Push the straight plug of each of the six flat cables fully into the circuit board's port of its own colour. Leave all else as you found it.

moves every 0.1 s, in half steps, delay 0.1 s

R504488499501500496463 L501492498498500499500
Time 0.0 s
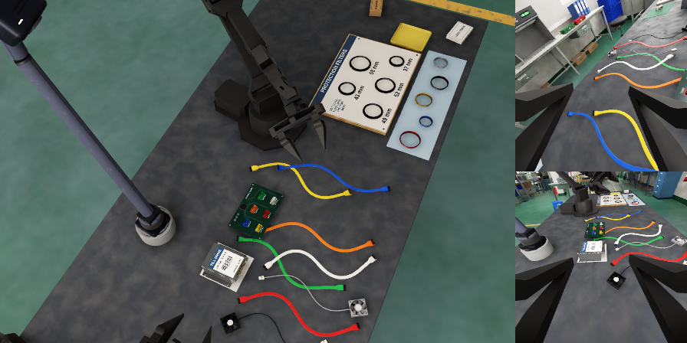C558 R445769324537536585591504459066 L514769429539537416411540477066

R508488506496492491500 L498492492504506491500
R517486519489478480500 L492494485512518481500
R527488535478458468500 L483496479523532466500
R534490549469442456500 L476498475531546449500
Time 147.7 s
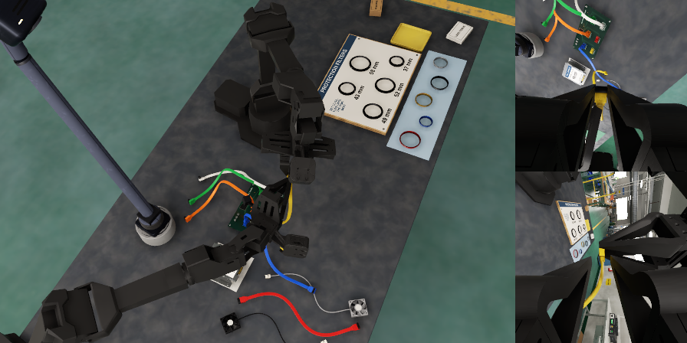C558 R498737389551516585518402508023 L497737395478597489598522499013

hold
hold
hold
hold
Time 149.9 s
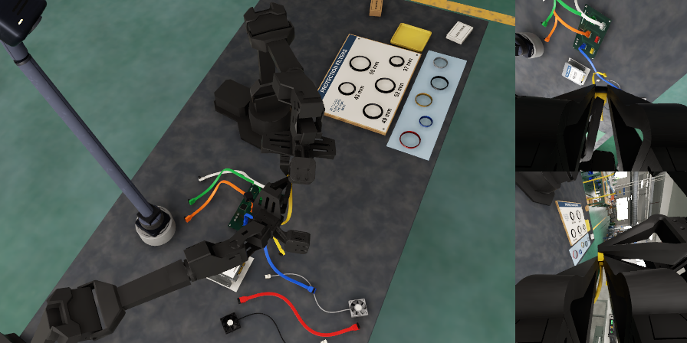C558 R499737391551516585518402508006 L497737395478597489598522499013

hold
hold
L500480498
L502466500496500499500
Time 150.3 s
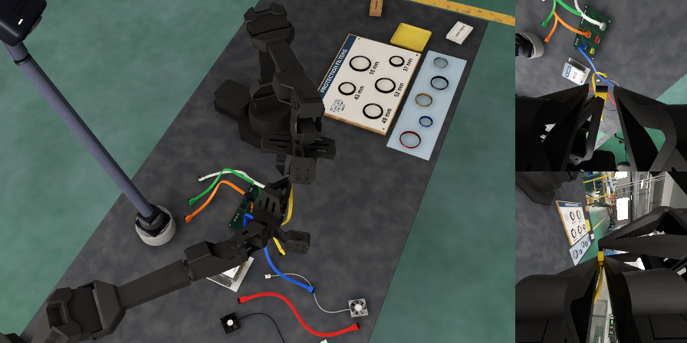C558 R499737391551516585518402508006 L497737395478597489598522499029

R495476497495494489500 L505448503492500500500
R487482491485484481500 L509434512487502499500
R478492478470470468500 L515442521477504499500
R471502464454458455500 L519466528465508500500
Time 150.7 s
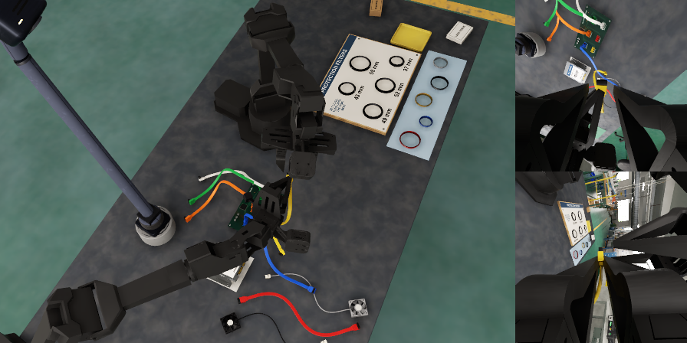C558 R498738391547519586513402514006 L498732395478597487598522498029

R464512453444448447500 L522494540449510500500
R461518448440442444500 L525528545436512499500
R457522449438440445500 L526548549428512499500
R455526449436440445500 L527560551424510500500
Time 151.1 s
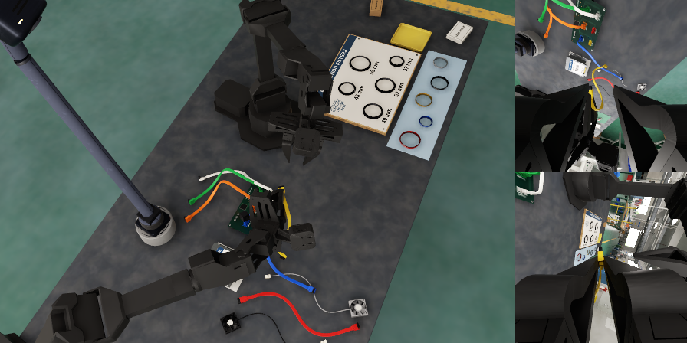C558 R493742386531533589484409539006 L501732400476592469597520486029

R451516450435440443500 L528562549426506501500
R447500451436442439500 L529560544432504500500
R446496453439442441500 L527548537440502500500
R449496457439444443500 L521534530451500499500
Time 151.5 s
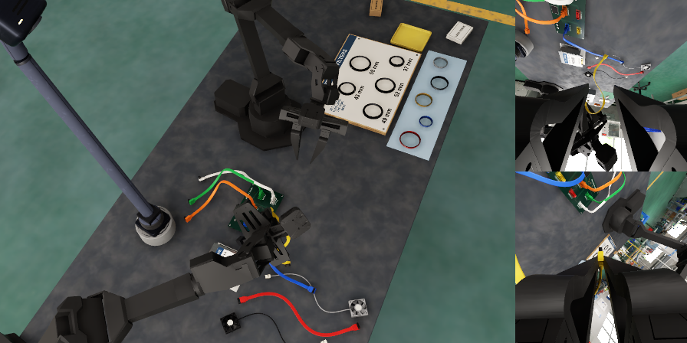C558 R485752377514561578440443556006 L507745409473571435595509470029

R448500471446450447500 L515520521461498501500
R451520491452462454500 L510510514472496503500
R451544518464474461500 L506502509480496501500
R451560543475484465500
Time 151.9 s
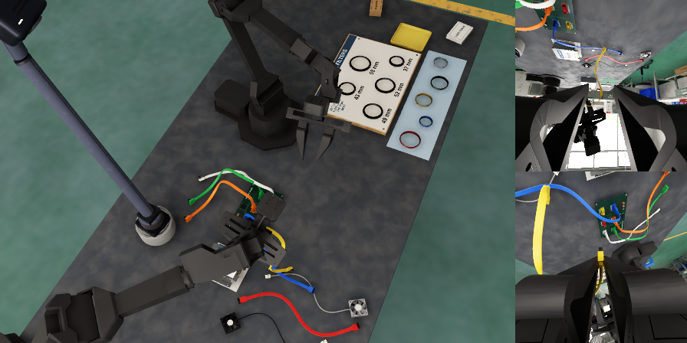C558 R479758372512578561417474549006 L509750412472558424595503468029

R452572559484492469500
R459578561492496473500
R471584550495498481500
R483592533497500488500
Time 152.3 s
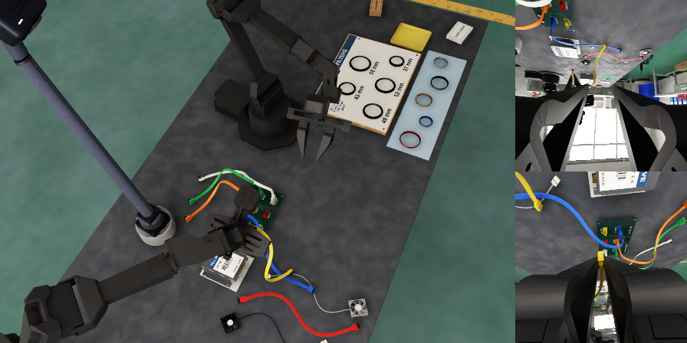C558 R471776379519584551411492545006 L510751413473555421595503469029

R500586527498502492500
R515574529
R525546543
R532516556
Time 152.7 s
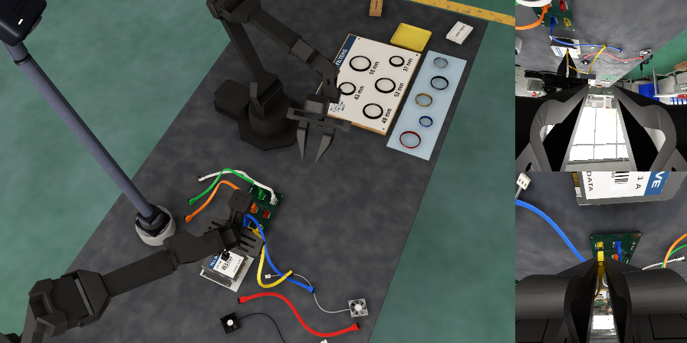C558 R470793385522585549411497545006 L510751413473555421595503469029

R535496562
R529488555
R523486544
R518482533
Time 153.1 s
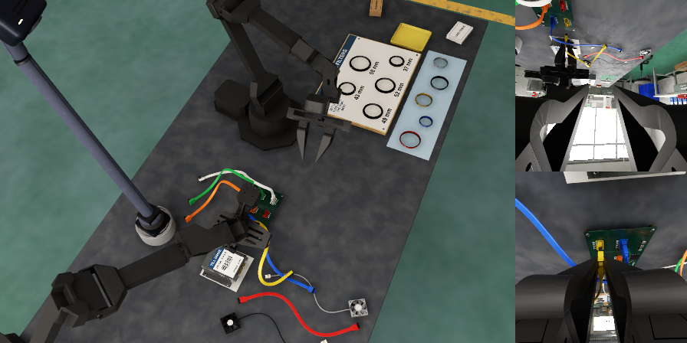C558 R474797393522584549411497545006 L510751413473555421595503469029

R516482523
hold
hold
hold
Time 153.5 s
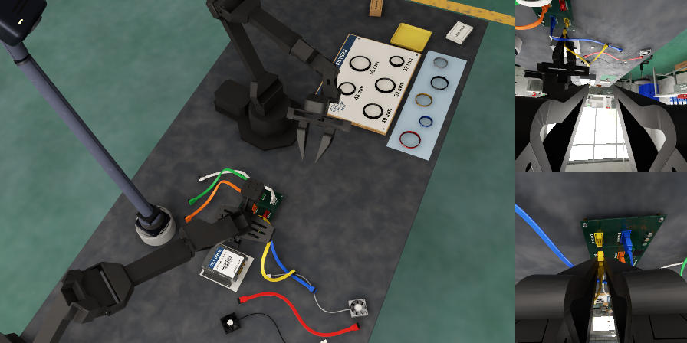C558 R475797395522585549411497545006 L510751413473555421595503469029

hold
hold
hold
hold
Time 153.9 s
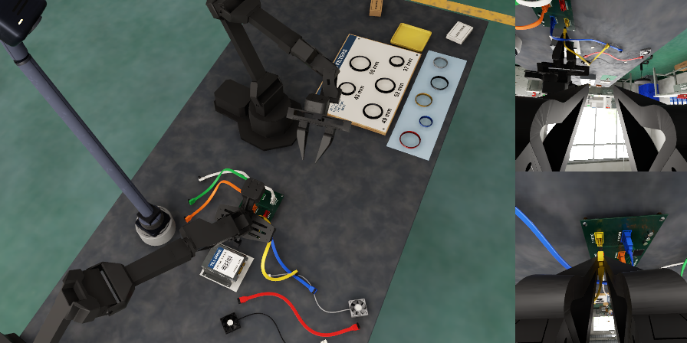C558 R475797396522584549411497545006 L510751413473555421595503469029

hold
hold
R503494505503500497500
R501510504501500498500
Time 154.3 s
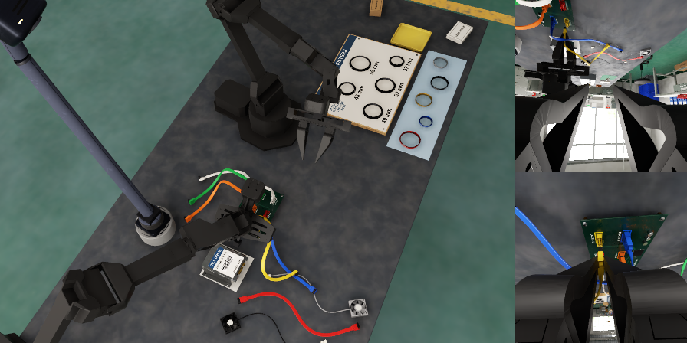C558 R475797396522584549411497545006 L510751413473555421595503469029

R502516501
R502514501502502500500
hold
hold
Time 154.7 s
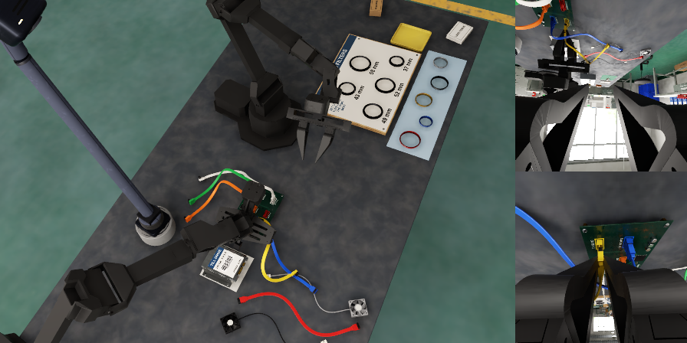C558 R476801395522584549411497546006 L510751413473555421595503469029

R501494504
hold
hold
hold
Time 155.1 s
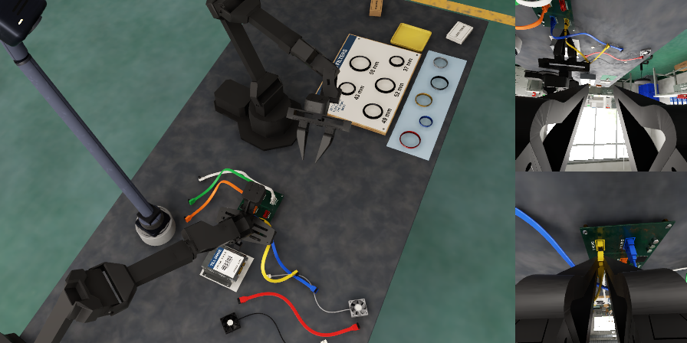C558 R476801395522584549411497546006 L510751413473555421595503469029

hold
hold
hold
hold
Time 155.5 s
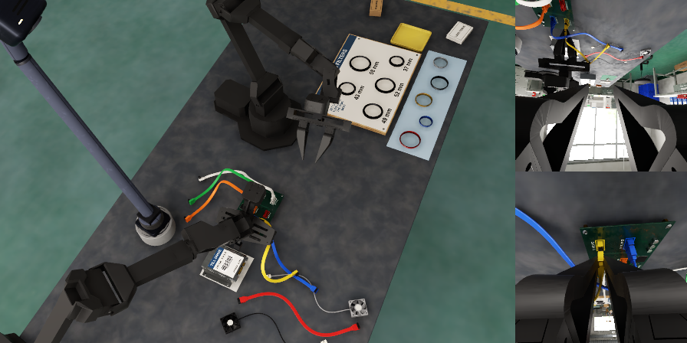C558 R476801395522584549411497546006 L510751413473555421595503469029

R503490505
R504490507501500498500
R506490509
R506490509
R504498507
R501506504500498500500
R498506500
R494510499498498500500
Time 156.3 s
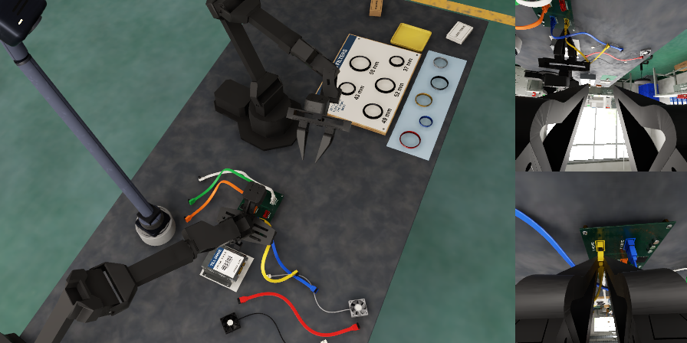C558 R476801395522585549411496546006 L510751413473555421595503469029

R486540495493498506500
R482572492488498511500
R479580491483498514500
R479580489481498517500
R478576487479498517500
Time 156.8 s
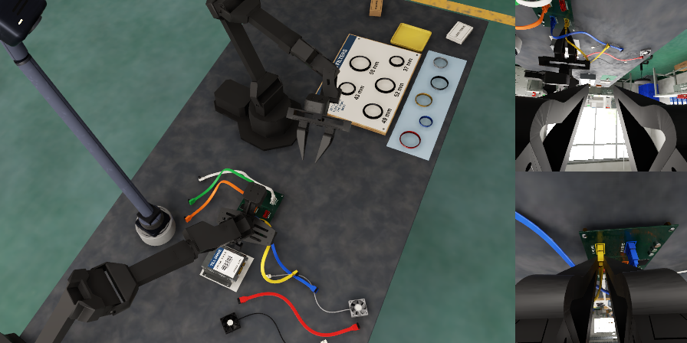C558 R476802395521585548411497546006 L510751413473555421595503469029

R478576487479498517500
hold
hold
hold
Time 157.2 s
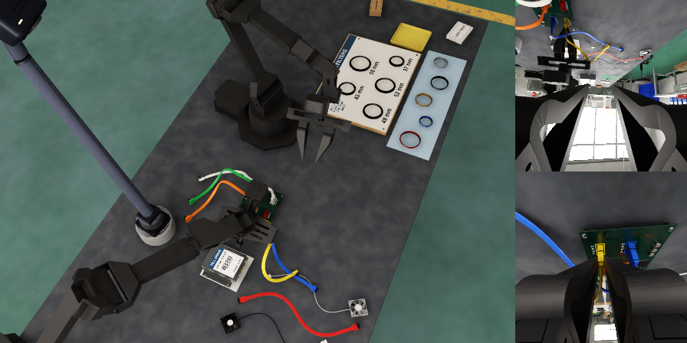C558 R476803395519588544411496546006 L510751413473555421595503469029

R478576487487498513500
hold
hold
R484548492492498508500
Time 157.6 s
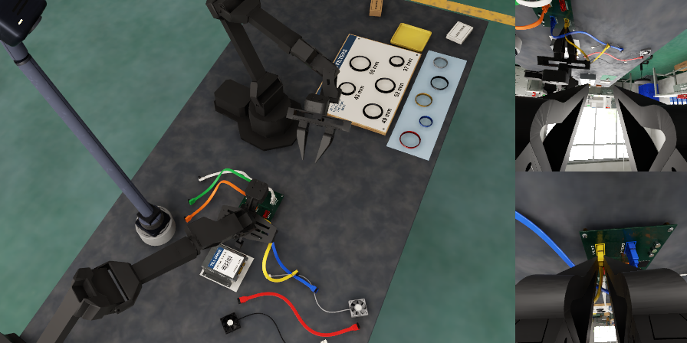C558 R476803395519588543411496546006 L510751413473555421595503469029

R487522497497498505500
R492502502500498500500
R497486505501498498500
R497478507503500497500
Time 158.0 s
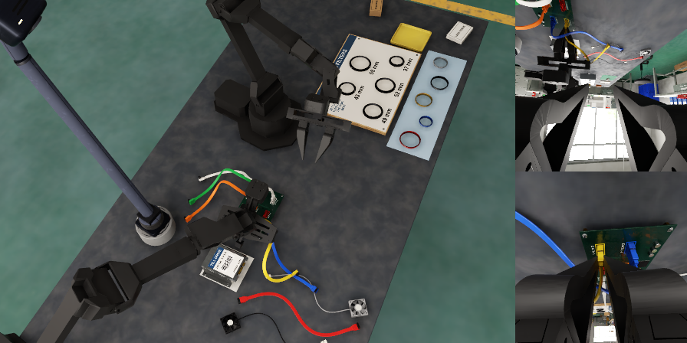C558 R476803395519588544411496546006 L510751413473555421595503469029

R499476506503500495500
R500474508
hold
hold
R500474508503498497514
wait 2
R501474506503500495500
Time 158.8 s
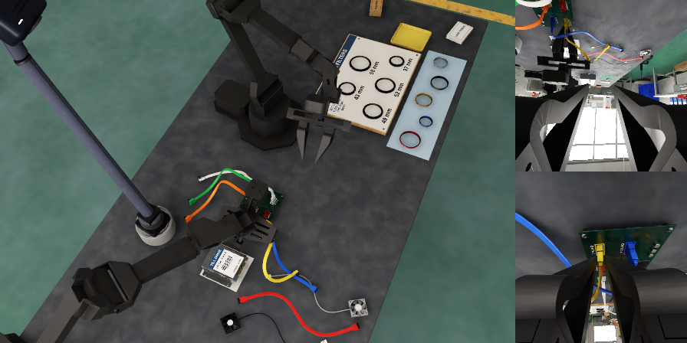C558 R475803396519588544411496546019 L510751413473555421595503469029

hold
hold
hold
R505470505
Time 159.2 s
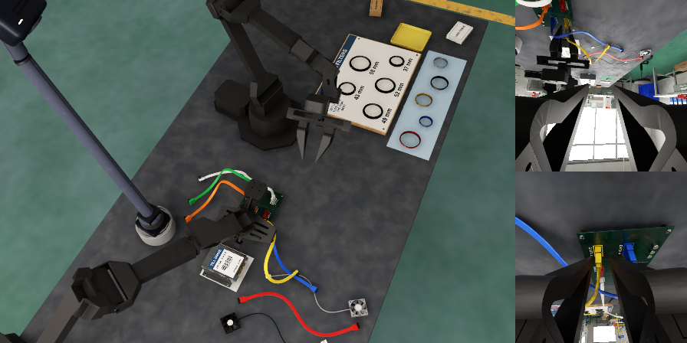C558 R475803396518588543411496546020 L510751413473555421595503469029

R506456501
R507432494506502492500
R502404483506502490500
R495378472506504490500
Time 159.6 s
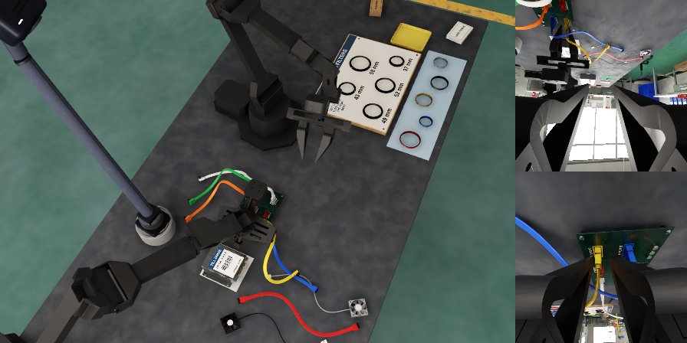C558 R474803395518588543411496546020 L510751413473555421595503469029

R481362463508508490510
R459364456508514490500
R434376448508520490500
R417388435507526488500
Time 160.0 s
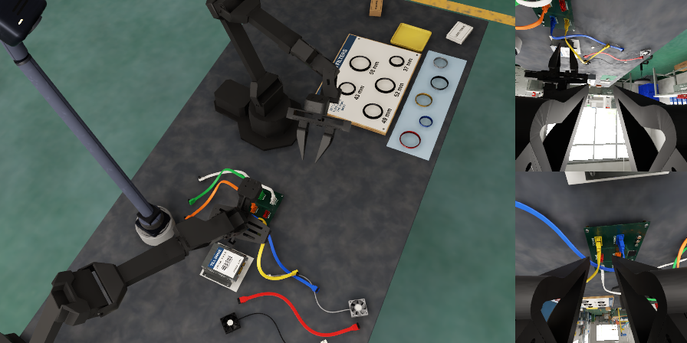C558 R470789389522588543414497550030 L510751413473555421595503469029

R408410417509530487500
R413436393509532487500
R429464373509534487500
R447490363508534490500
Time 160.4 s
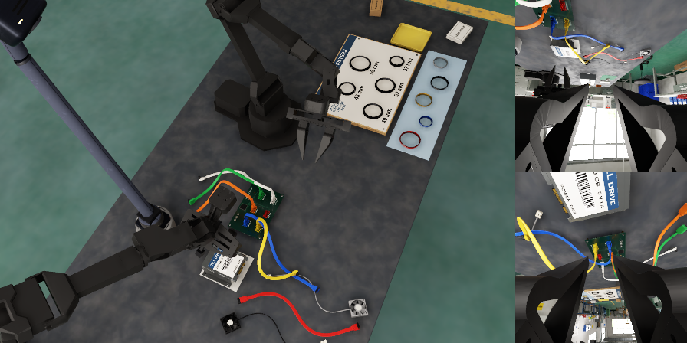C558 R457780378530586542421497562030 L510751413473555421595503469029

R478512365508534490500
R515532381508532490500
R543550403506528490500
R557562427504524493500
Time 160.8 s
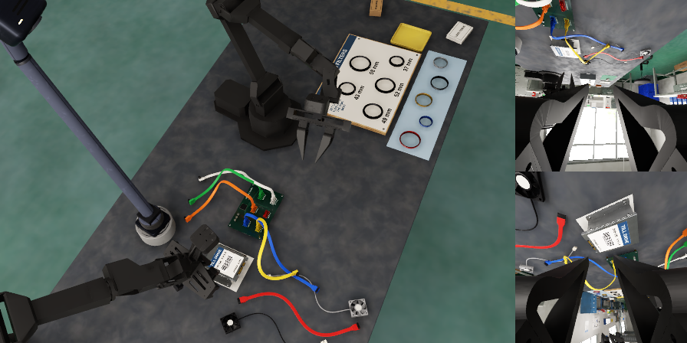C558 R452785355541584537435498576030 L510751413473555421595503469029

R553566448501518498500
R541554466502512500500
R530530479502508500500
hold
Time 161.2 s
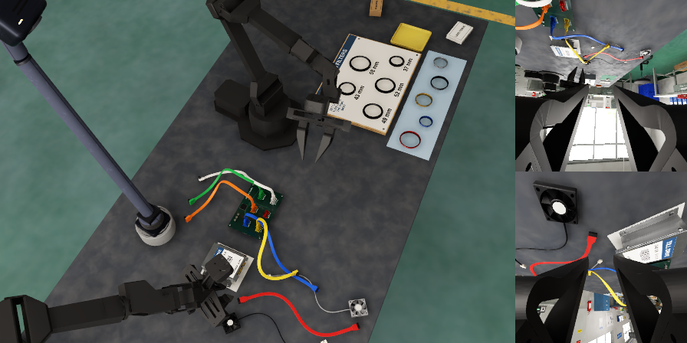C558 R459795346544583534442498582030 L510751413473555421595503469029

hold
hold
hold
hold
R515500505501500496494
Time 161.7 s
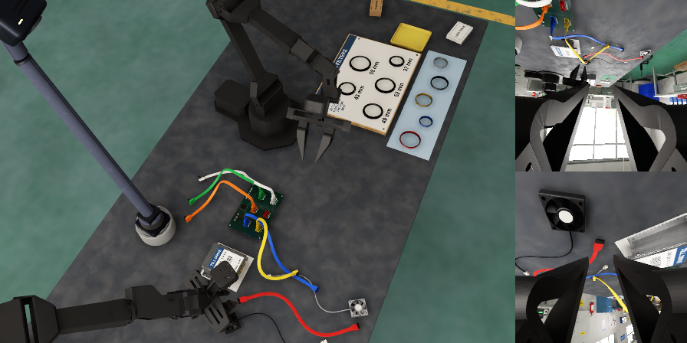C558 R460798345544583533444497583030 L510751413473555421595503469029

R522512507
R529526510503498493500
R534532513
R534530513
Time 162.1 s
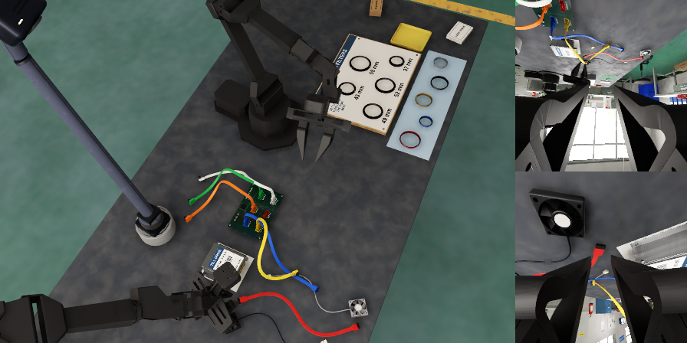C558 R462803346544583533442498581024 L510751413473555421595503469029

R531522511
R527508508
R522498507503500493500
hold
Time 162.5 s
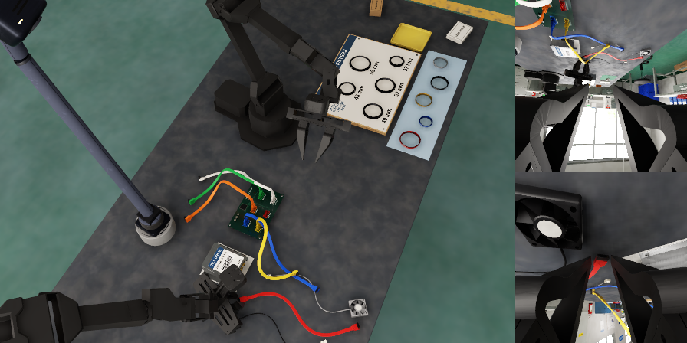C558 R465808347544583534442497582024 L510751413473555421595503469029

R515490505
hold
hold
hold
R514492507503502497500
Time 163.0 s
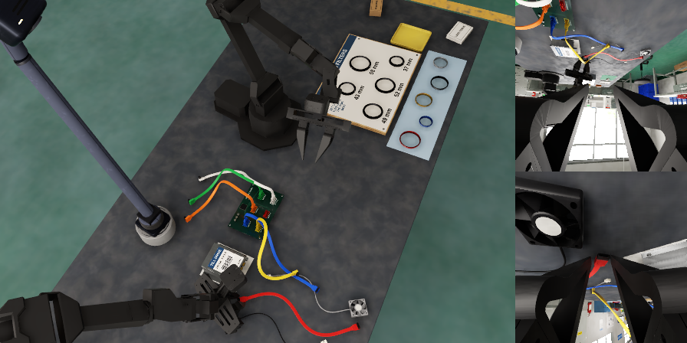C558 R465808347545583534442498581024 L510751413473555421595503469029

R517494510503502497496
hold
hold
hold
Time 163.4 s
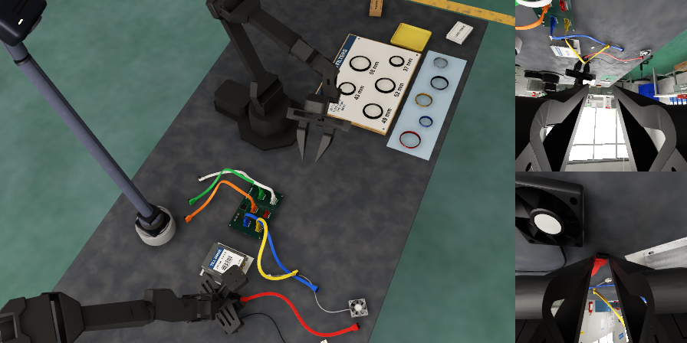C558 R466808347545582535443497582020 L510751413473555421595503469029

R511496510501500498481
hold
hold
hold
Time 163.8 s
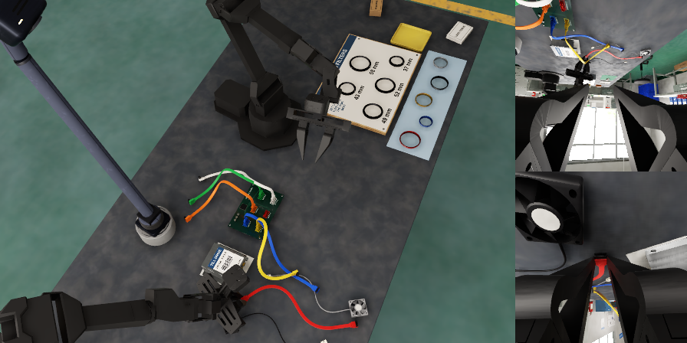C558 R466808347545582535443497582014 L510751413473555421595503469029

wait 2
R507462511501498496500
R510430516
R507410521495494505500
R507398523487492515500
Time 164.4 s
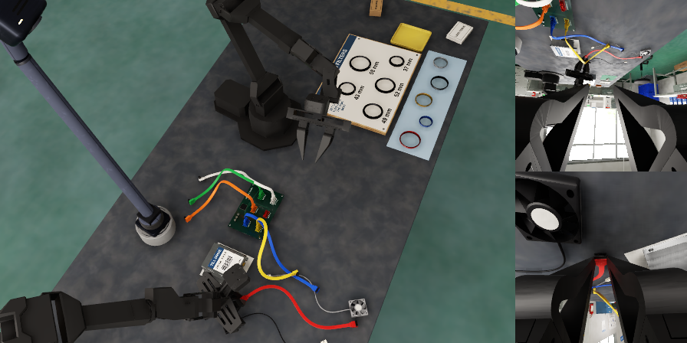C558 R466806348543584534443496582014 L510751413473555421595503469029

R506418517473490533500
R504442507462492546500
R502456501454494556500
R500460498452496557500
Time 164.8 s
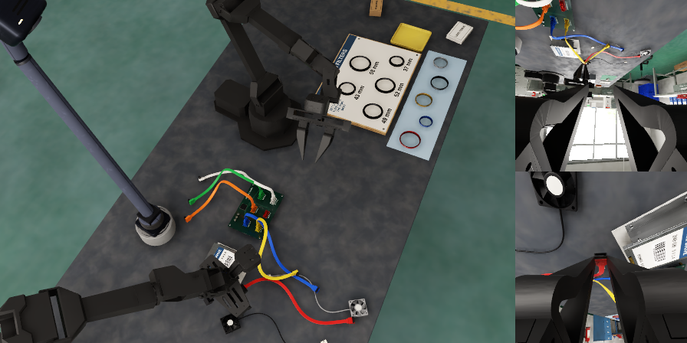C558 R466797350523595523442495581014 L510751413473555421595503469029

R500456498458496549500
R500456500466496539500
R500462502478498528500
R500468502486500518500
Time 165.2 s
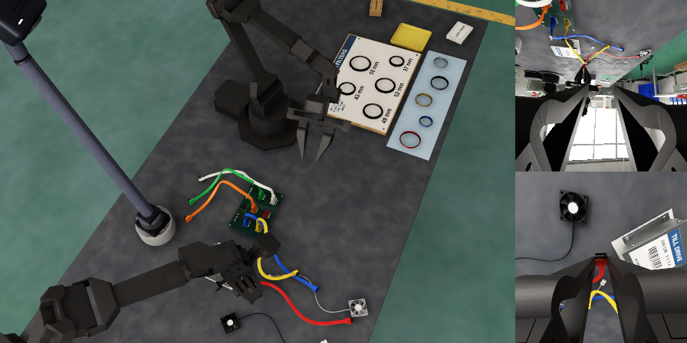C558 R465793349494600500441497581014 L510751413473555421595503469029

hold
hold
R505484503500500498500
R505484505
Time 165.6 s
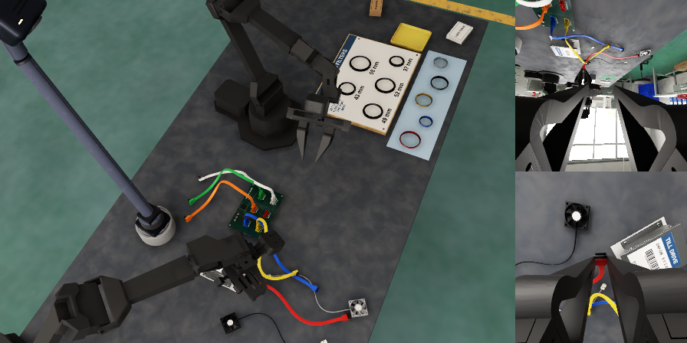C558 R464791349487599495442497581014 L510751413473555421595503469029

hold
hold
hold
R524448498510500483500 L502474481501496514492
R543410490518502471500 L501460461505490532500
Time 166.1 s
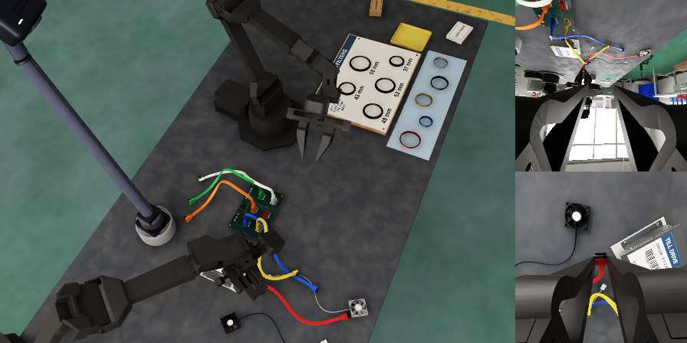C558 R464791349487599494442497581014 L510751413473555421595503469029

R567366480528504454500 L498438431511484553500
R585330468536508442500 L493424409514480567500
R591314460541508437500 L490416396516476574500
R593312457541508437500 L486412390518476578500
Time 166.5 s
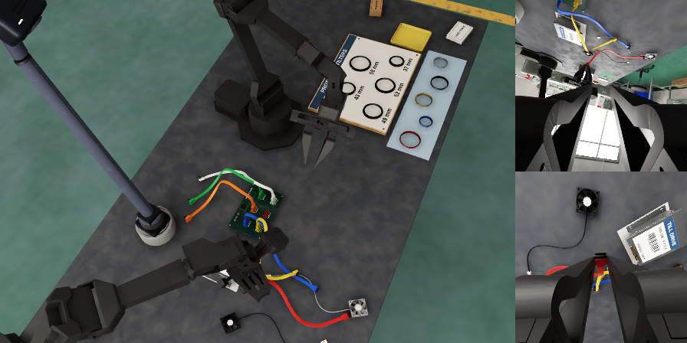C558 R474778346505600507443497582014 L509744403465552422592535482021

R591308460541508437500 L486410390519476580500
R591304466538508435500 L487410392519476580500
R582302474538506435500 L489410392517476580500
R570304481538504435500 L491412391517476578500
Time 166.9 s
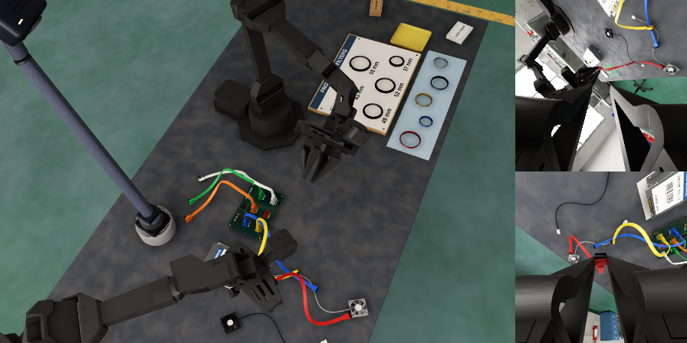C558 R488756340534591525446497584014 L508732386455543422566575503021

R549312497537500440500 L489416392513478573500
R528324512537496446500 L488426396511480563500
R505352528531492456500 L481444404507486546500
R488382538525490465500 L477462413503490530500
